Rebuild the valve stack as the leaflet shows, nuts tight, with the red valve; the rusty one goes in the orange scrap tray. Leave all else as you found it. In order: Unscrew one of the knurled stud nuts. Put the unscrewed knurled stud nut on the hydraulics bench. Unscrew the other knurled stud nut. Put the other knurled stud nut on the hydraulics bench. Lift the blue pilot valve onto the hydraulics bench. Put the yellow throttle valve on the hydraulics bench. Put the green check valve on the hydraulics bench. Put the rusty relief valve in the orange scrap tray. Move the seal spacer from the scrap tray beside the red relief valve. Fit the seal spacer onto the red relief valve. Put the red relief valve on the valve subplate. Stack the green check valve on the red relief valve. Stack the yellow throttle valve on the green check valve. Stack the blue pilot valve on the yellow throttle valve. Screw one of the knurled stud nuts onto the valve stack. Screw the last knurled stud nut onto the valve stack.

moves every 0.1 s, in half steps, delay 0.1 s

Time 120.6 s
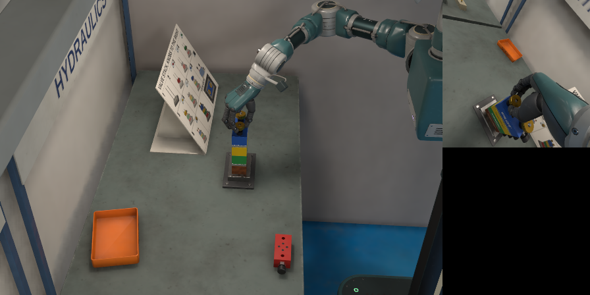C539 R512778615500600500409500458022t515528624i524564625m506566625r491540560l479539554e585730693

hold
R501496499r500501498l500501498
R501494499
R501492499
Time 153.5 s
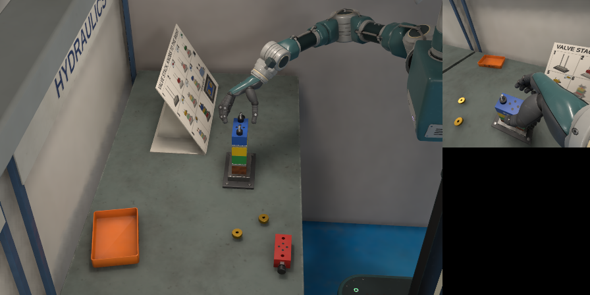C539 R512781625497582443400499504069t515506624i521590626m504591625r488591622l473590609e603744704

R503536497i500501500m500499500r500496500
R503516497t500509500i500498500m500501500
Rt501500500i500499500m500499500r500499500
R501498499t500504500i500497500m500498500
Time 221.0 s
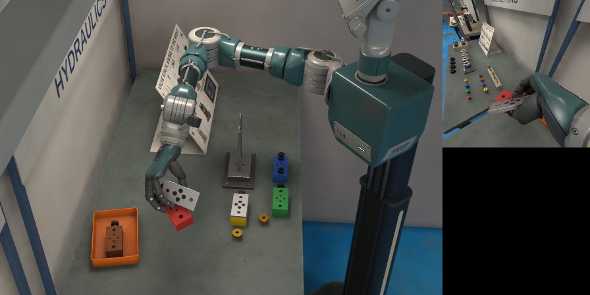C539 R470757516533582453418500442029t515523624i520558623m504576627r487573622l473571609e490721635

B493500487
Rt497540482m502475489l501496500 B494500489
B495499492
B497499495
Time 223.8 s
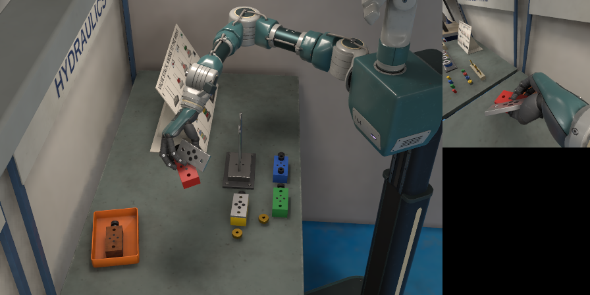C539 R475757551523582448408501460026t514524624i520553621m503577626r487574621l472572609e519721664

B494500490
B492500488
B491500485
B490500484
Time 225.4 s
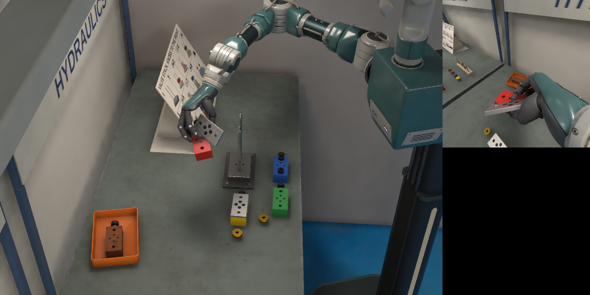C539 R484757578515582445403500474026t514524624i521552621m503577626r487574621l472571609e545721683

hold
B499500498
B497500495
B495500492
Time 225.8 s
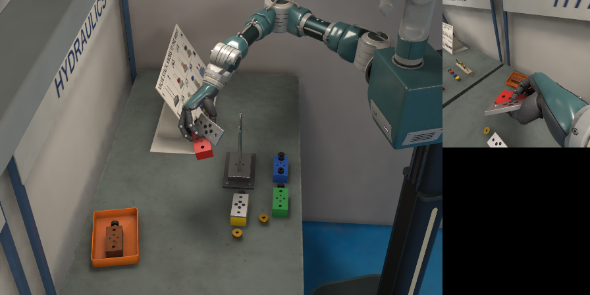C539 R485757579515582445403501475026t514524624i521552621m503577626r487574621l472571609e547721684

B494500489
Rt503539483i500498498r501493499l502496500 B493499487
B491499486
B490500485
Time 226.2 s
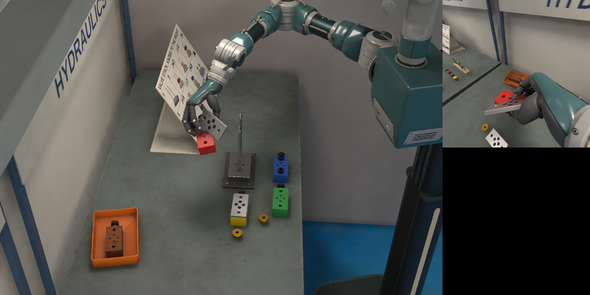C539 R487757585513582444402500478025t515524624i521551620m503577626r487574621l472571609e551721687

B490500483
B490500482
B489500482
Rt500538484i499499500m502476490r501492498l502498499 B489500482
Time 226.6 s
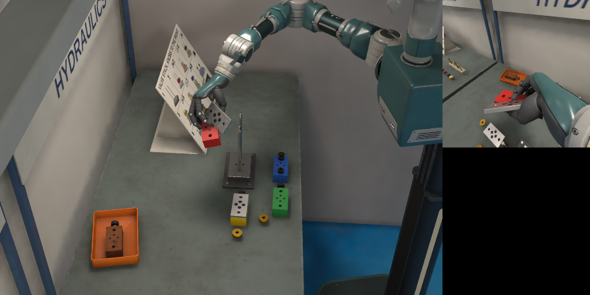C539 R492757593510582444401500483025t516524624i521551619m503577626r487574622l472571609e562721692

B489500482
B490499484
B491499485
B493500487
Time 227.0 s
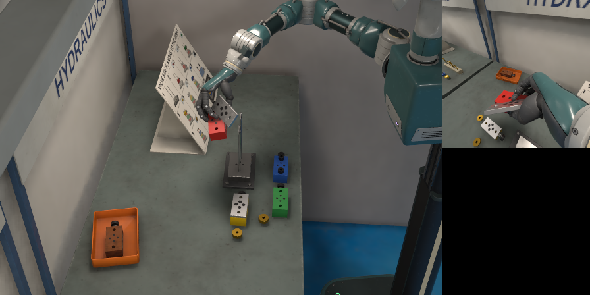C539 R496757600507582443401500487025t515524624i520551619m503577626r487574621l473571609e569721695

B494500489
B495500492
B496500494
B498500496
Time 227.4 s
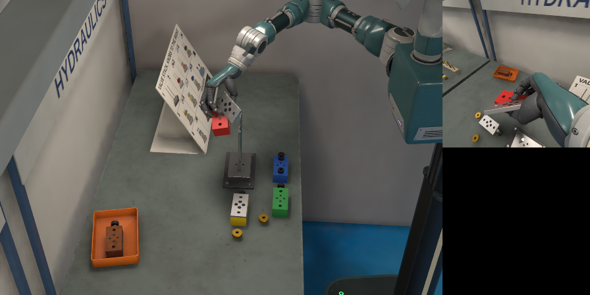C539 R498757605506582443400500490025t515524624i520551619m503577626r487574621l473571609e575721698

B499500498
B498500497
B496500495
B494500491
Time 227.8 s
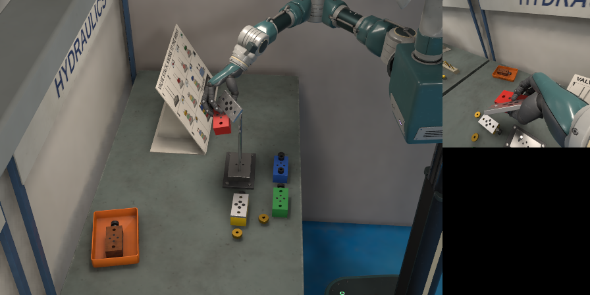C539 R499757606505582443400501491025t515524624i520551619m503577626r487574621l473571609e577721699

B493500488
B492500485
B491499484
B490499483
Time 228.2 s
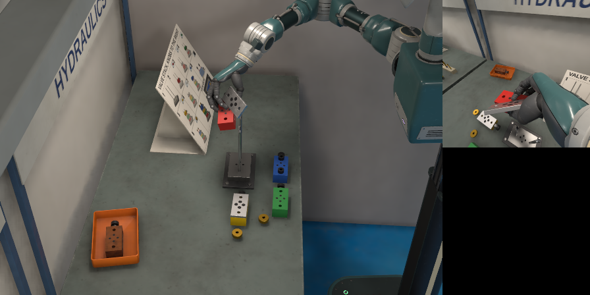C539 R504757612503582443400500495025t515524624i520551619m503577626r487574621l473571609e585721702

B489500483
B489500483
Rl500498500 B490500484
B492500486
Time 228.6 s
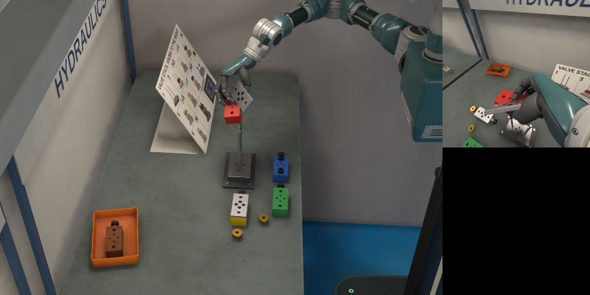C539 R509757619500582443400500500025t515524624i520551619m503577626r487574621l473572609e595721705

B493500488
B495500491
B496500494
hold
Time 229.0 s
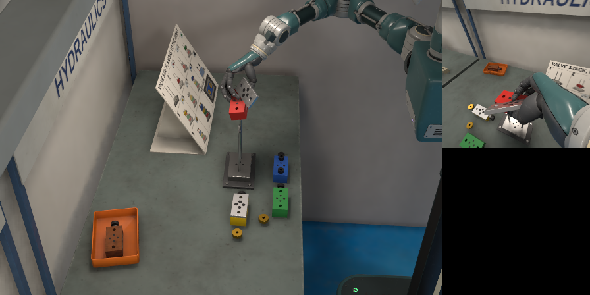C539 R512757623499582443400500503025t515524624i520551619m503577626r487574621l472572609e600721706

hold
Rt500538484l501497500
hold
hold
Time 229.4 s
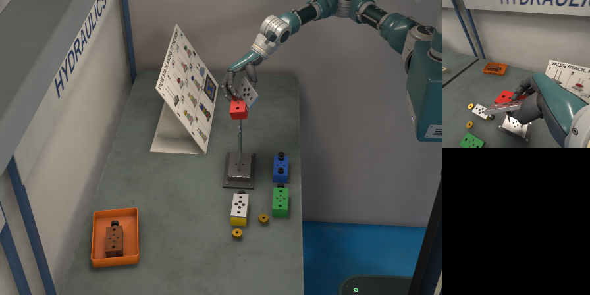C539 R512757623499582443400500503025t515524624i520551619m503577626r487574621l472572609e601721706

hold
R504516501
R504538504
R505548507500502500500
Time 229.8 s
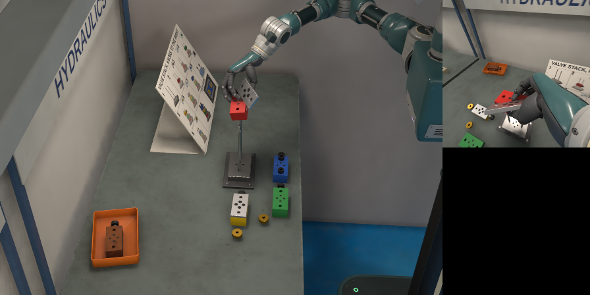C539 R513762624499582443400501503025t515524624i520551619m503577626r487574621l472572609e601723706

R503534505
R503516503
R504502498
hold
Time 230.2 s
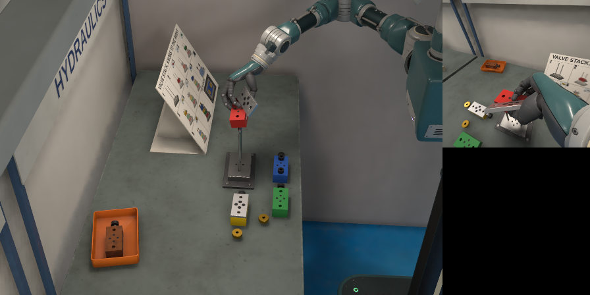C539 R512766625498582442400500504025t514524624i520551619m503577626r487574621l472571609e602725707

Ri500500501l502497500
hold
hold
R504488498501500501500
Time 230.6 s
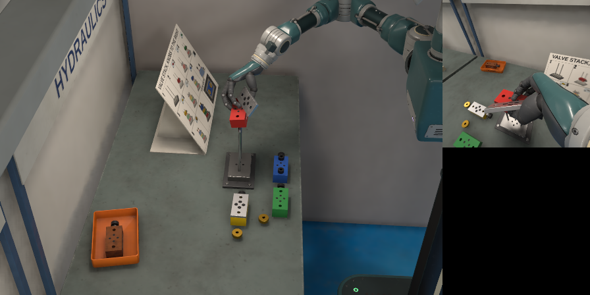C539 R512767625498582442400500504025t514524624i520551619m504577626r487574621l472571609e602725707

R504478501
R504472514500500503500
R506472529499500504500
R510478549496500504500
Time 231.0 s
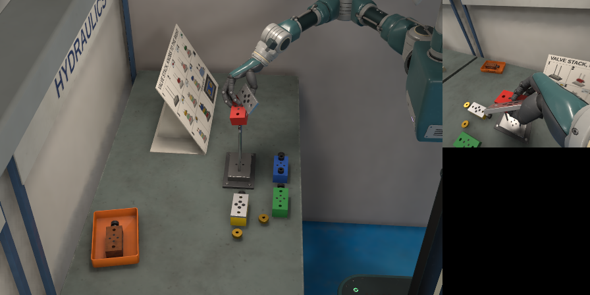C539 R513764627497581442400499504025t514524624i520550620m503577626r487574621l473572609e603724708

R512486562496498504500
R511492569496498504500
R510492570498500506500e548500521
R511492572498500506500e548500518
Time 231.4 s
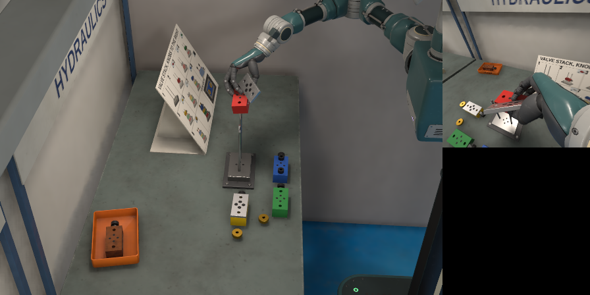C539 R514763640495580440400496503025t514524624i520550620m503577626r487574621l473572609e612725712

R511494572498500506500e545504516
R513502570496498504500e538508512
R511510569496498504500
R511522566496500504500
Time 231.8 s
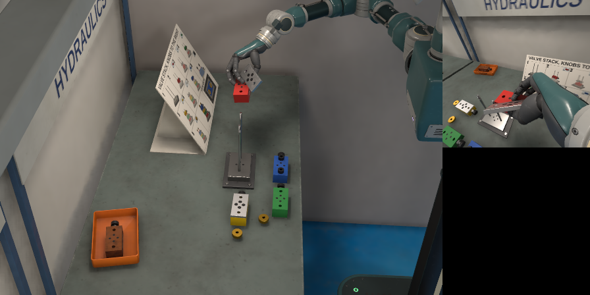C539 R516764655493578438400492503025t514524624i520550620m503577626r487574621l473572609e621726715

R509534562498500506500
R510544555498500506500
R510550552496500507500
R510552549496500504500
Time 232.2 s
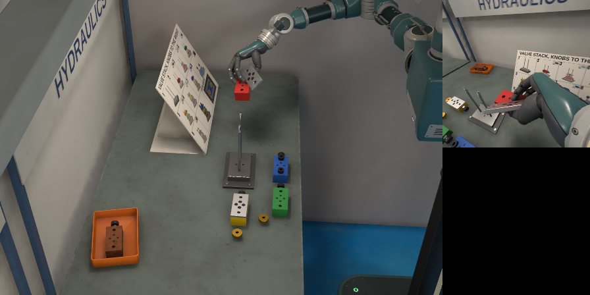C539 R518774668489575435401488503025t514524624i520550620m503577626r487574621l473572609e628729717

R509554548496498504500
R508556539496498504500
R508560531498500506500t501538484l500497500
R505562518499500504500
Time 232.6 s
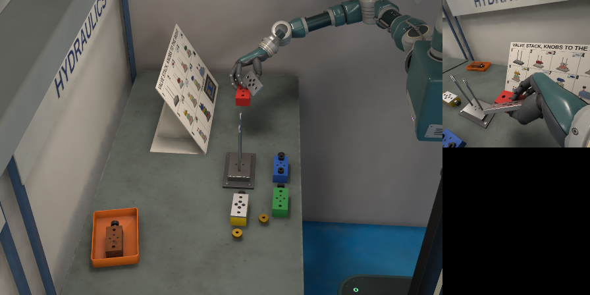C539 R519785677488573433401485502025t514524624i520551620m503577626r487574621l473571609e629733716

R505564510
R503566503499498501500e487550488
R503566500497500503500e489560485
R503566497497500503500e493568481
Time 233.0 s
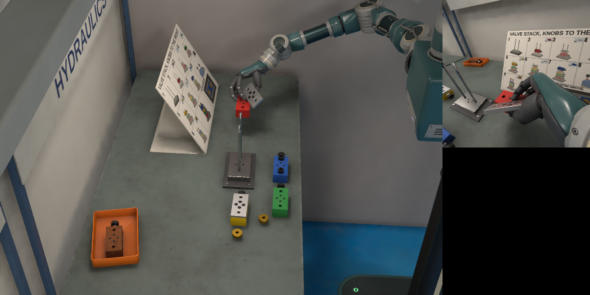C539 R519800679487572432401483502025t514524624i520551620m503577626r487574621l472571609e627740715

R501564499499500504500e493568478
R503560500e491566476
R503552500500500503500
R501536499
